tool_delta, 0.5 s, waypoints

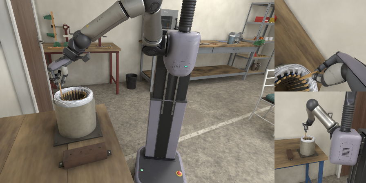R -298 264 577, -5 100 -2, -88 -6 -47, 0, tips 12 31 104, 14 43 105, 6 37 59, -9 32 51. Base. Camera 498, 2 43 90, 100 -6 0

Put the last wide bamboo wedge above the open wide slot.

R500500502500500500505t500494500i499508500m500500500r500499500 B500500500
